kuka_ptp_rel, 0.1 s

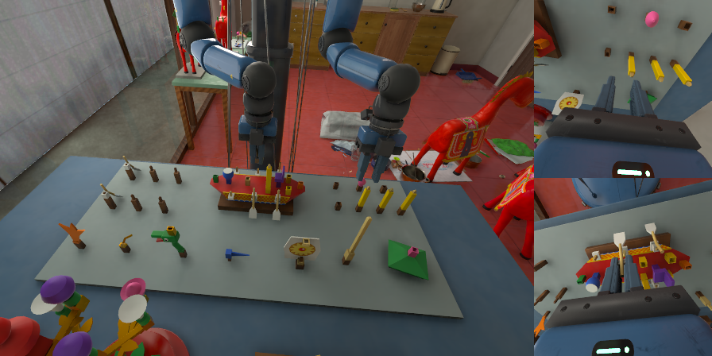R joints -40 -3 97 0 -95 40, 339 2 127, 0 -1 -100, 0 100 -1, 11. L joints 16 -11 109 4 -87 -17, 404 294 152, 21 -1 -98, 2 100 -1, 29. Torso joints 841. Base. Camera 869 53 560, -72 -3 -69, -7 100 4

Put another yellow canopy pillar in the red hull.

R: PTP_REL {A1 -0.15, A2 0.04, A3 -0.86, A4 -0.01, A5 0.82, A6 0.16}
R: GRIP(7.5)
L: PTP_REL {A1 0.52, A2 0.13, A3 -0.93, A4 0.12, A5 0.77, A6 -0.57}
